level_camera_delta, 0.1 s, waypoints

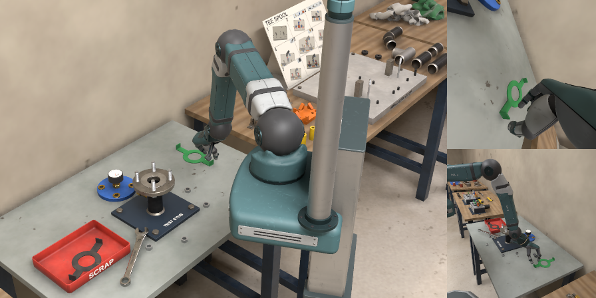R -42 1285 1914, 30 89 35, -76 0 65, 20, tips 15 22 124, 16 71 125, 6 44 74. Base. Camera 1333, 0 55 83, 100 0 0

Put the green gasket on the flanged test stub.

R502504503500500500501t500499500i500500500m500500500 B500500500
